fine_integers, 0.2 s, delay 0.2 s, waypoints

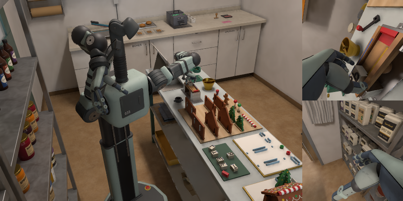R 482 -285 624, 60 29 -74, 26 -95 -16, 81, tips 13 -10 103, 18 89 104, 3 90 105, -11 90 102. L -125 701 86, -24 11 -97, -40 -92 0, 33, tips 12 -8 104, 13 -70 105, 6 -36 62, -8 -33 55. Base. Camera 1103 -620 1048, -68 52 -53, 63 77 -6
48183,-28479,62392,-27104,-2849,-9801,8060,1252,-1033,10330,1776,8898,10428,330,8962,10528,-1056,8989,10218,-12519,70132,8629,-29949,6306,3963,3261,1244,-807,10416,1256,-7034,10524,558,-3623,6232,-812,-3342,5533,0,0,0

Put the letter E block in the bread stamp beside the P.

48099,-28453,62424,-27092,-2845,-9809,8060,1251,-1032,10330,1776,8896,10428,329,8961,10529,-1056,8988,10219,-11209,70202,12244,-29951,6304,3964,3325,1255,-785,10414,1259,-7055,10524,557,-3613,6232,-813,-3427,5454,35,3,-2
